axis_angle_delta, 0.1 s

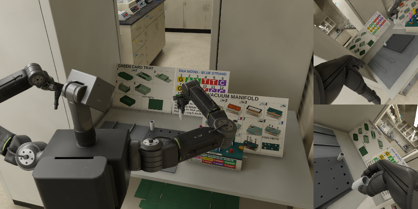R 578 -329 1016, 1 1 -100, 96 29 2, 19, tips 13 23 105, 20 54 106, 5 54 106, -8 33 53, -16 31 49. L 399 206 1173, 0 0 -100, -91 42 0, 81, tips 13 10 103, 18 -89 104, 3 -90 105, -11 -90 102, -24 -88 86. Base. Camera -674 -291 1780, 86 6 -50, 5 -100 -4

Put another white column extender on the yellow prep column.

right position: -3.7 -5.2 2.5; rotation: -0.03 0.16 -0.99 4.6; gripper: 0.4; thumb: 0.1 0.8 -0.2; index: -0.1 -0.5 -0.1; middle: 0.0 -0.3 -0.1; ring: 0.0 0.0 0.0; little: 0.0 0.1 0.0
left position: 0.0 0.0 0.0; rotation: 0.29 -0.94 0.21 0.1
base: 0.0 0.0 0.0
